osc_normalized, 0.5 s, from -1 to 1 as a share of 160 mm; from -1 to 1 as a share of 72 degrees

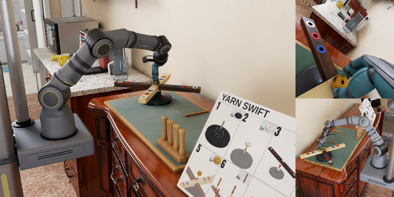R 547 120 113, 0 0 -100, 30 95 0, 26, tips 11 19 105, 18 57 105, 4 57 105. Base. Camera -118 -1275 565, 38 86 -33, 91 -41 -2

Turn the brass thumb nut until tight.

[0.000, 0.001, -0.010, -0.007, 0.007, -0.719, 0.73, 0.007, 0.002, 0.000, 0.000, 0.000, 0.000, -0.002, 0.006, 0.004, 0.000, 0.000, 0.000]
